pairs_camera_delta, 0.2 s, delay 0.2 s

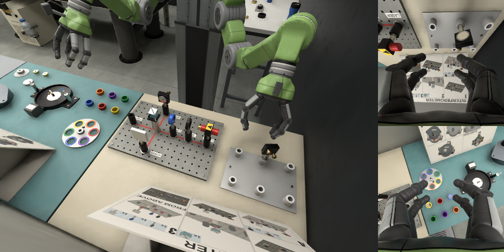R -391 -217 600, -40 86 32, -77 -51 38, 50, tips 18 -33 147, 18 33 147, -18 33 147, -18 -33 147. L 203 7 526, -23 92 32, 93 30 -22, 60, tips 18 38 147, 18 -38 146, -18 -38 147, -18 38 146. Base. Camera 586, 1 -62 -79

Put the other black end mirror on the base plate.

R: position x=+0 y=+0 z=+0 grip=+1 thumb thumb_x=+0 thumb_y=+0 thumb_z=+0 index index_x=+0 index_y=+0 index_z=+0 middle middle_x=+0 middle_y=+0 middle_z=+0 ring ring_x=+0 ring_y=+0 ring_z=+0 | L: position x=+52 y=+47 z=+5 rotation rx=+2.4 ry=-10.4 rz=-14.4 grip=-1 index index_x=+0 index_y=+0 index_z=+0 ring ring_x=+0 ring_y=+0 ring_z=+0 | base forward=+0 left=+0 turn_left=+0.0
